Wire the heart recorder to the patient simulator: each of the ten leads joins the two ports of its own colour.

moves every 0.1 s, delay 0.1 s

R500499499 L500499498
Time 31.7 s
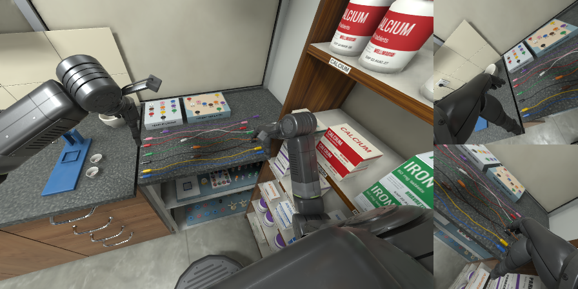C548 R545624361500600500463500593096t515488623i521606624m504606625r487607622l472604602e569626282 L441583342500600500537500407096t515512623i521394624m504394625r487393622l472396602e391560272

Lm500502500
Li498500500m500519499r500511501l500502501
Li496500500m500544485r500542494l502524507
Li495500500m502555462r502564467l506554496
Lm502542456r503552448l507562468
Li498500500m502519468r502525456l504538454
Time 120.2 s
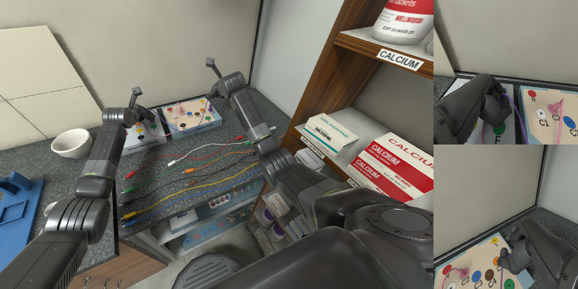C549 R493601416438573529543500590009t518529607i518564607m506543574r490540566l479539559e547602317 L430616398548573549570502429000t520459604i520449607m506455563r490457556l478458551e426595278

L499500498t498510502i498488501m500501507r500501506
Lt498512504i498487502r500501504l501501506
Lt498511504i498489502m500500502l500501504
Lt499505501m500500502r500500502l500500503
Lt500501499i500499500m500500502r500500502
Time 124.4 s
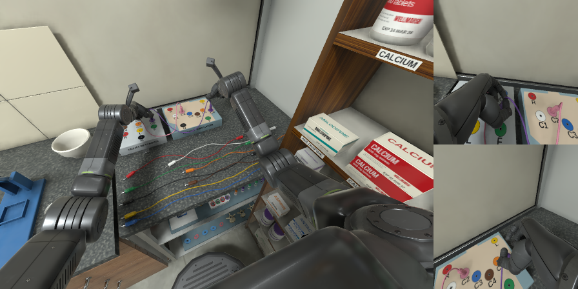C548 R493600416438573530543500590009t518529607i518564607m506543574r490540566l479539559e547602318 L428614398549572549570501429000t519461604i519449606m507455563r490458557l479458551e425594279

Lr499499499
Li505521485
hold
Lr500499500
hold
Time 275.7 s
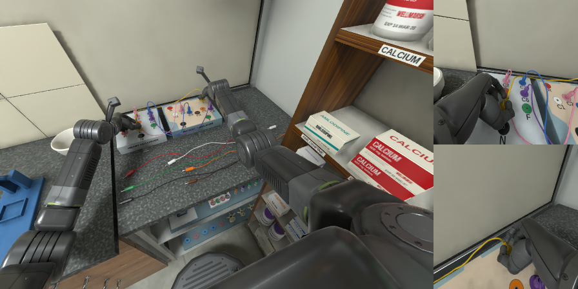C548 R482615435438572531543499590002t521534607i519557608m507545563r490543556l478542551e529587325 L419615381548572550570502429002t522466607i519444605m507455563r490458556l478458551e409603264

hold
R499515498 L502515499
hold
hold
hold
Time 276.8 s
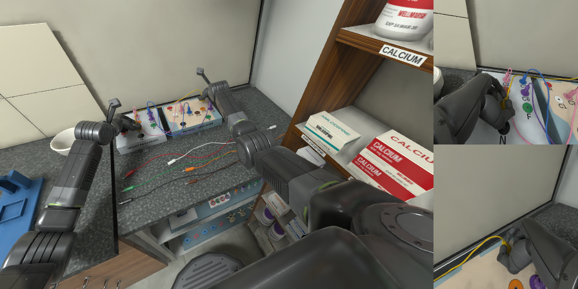C549 R482617435438573530543499590002t522534606i519557609m507545563r490543556l478542551e529587324 L419616380548572549571501429001t524465606i518443608m507455563r490458556l478458551e409603263

L501505500
L501508500
L501510500
L501512500
L500513499
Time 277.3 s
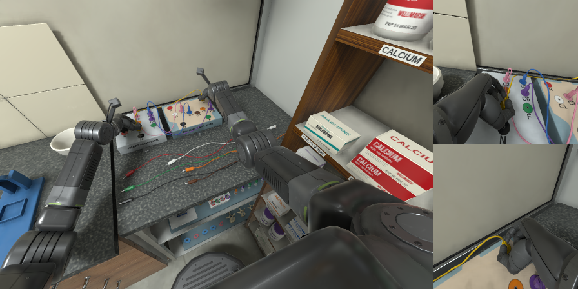C548 R482617435438573530543499590002t522534606i519557609m507545563r490543556l478542551e529587324 L419616381548572549570501429001t524465606i519444608m507455563r490458556l478458551e409603263

L501514499
hold
hold
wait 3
Re503501501
hold
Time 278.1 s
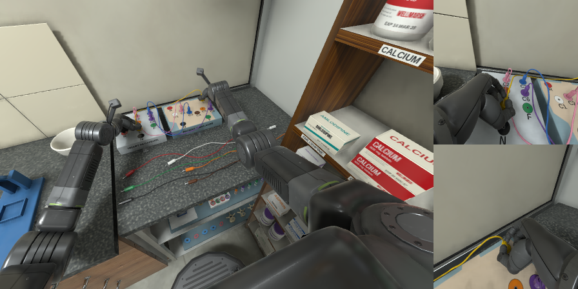C548 R482617435438573530543499590001t522535606i519557609m507545563r490543556l478542551e529587325 L418616381548572550570502429000t524465606i519444607m507455563r490458556l478458551e409604263

Re509500503
Re511499504
Re511499504
R498508498t499523485i506476480
hold
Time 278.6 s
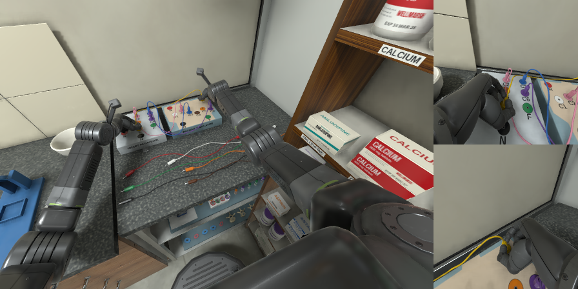C548 R482616435438573530543499590001t522535606i519557609m507545563r490543556l478542551e533586326 L418616381548572550570502429000t524465606i519443607m507455563r490458556l478458551e409603263

hold
R500503498499500500500 L501507499499500500500
R502500499500500500500t499518490i505481486 L501501500500500500500t498482489i504518489
R502499499t499507497i501493496 L501499500t499493497i501507497
Rt500499500i500501500 Lt500501500i500499500
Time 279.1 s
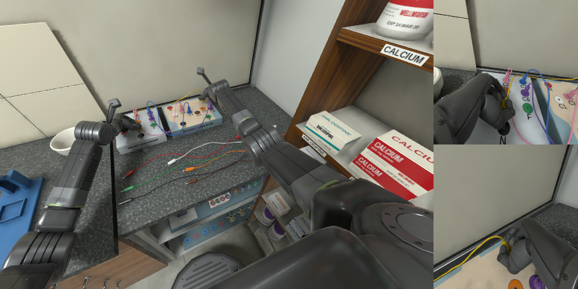C549 R483616435438572530543499590002t522534607i518557609m507545563r490543556l478542551e535586326 L419616380548572550570502429000t524465606i519444608m507455563r490458556l478458551e410604262

Ri500502500
Rt500498500i500502500 L502500499t500502500i500498500
Rt500497500i500503500 Lt500503500i500497500
R500498499t499494500i499507500m500499502r500499501l500499501 Lt499506502i499493500m500501502r500501502l500501501
Rt497495500i499506499m500499505r500499502 Lt496506501m500501505r500503503
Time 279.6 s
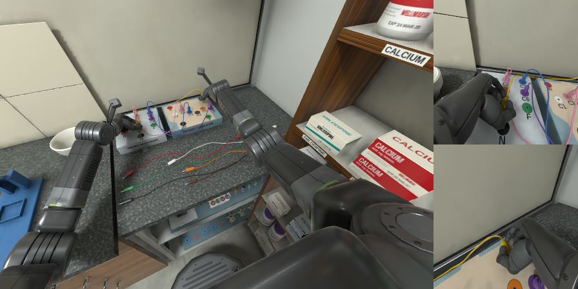C549 R483616434438573530543499590006t522531606i518560609m507545563r490543556l478542551e535587325 L419616380548572550570502429005t524468606i518441608m507455563r490458556l478458551e410604262

Rt497499500m500498507r500498506l501498505 Lt495502500m500502507r500502506l501502505
Ri500501499m500499507r500499504l501499503 Lt495499499i500499500m500501507l501501504
R501497498t498502500m500500506r500497504l501499506 L500498498m500500506r500500503l501502504
R502488496500499500500r500499505 L500495498499500500500r500500502l500500504
R503478494499497500500t499500500l500499504 L501492497498500500500t499500500m500500503r500500502l500500504
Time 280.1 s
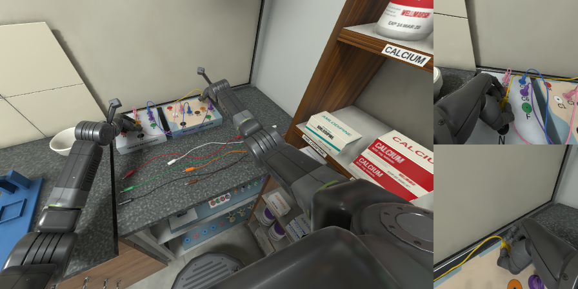C549 R483616434438573530543499590010t518529607i518565608m507543572r490540562l479540557e536587325 L419616380548572550570502429009t518470606i518436608m507457572r490460562l479461556e410604262

R499470490496491499500i500499500m500500501r500501503l500500502 L501492497r500500502
R494469486494486497500l500500501 L500496498499500500500r500500502
R490470484493482497500r500500501 Lr500500502
R488476482494481498500 L500499499
R486481480495481500500
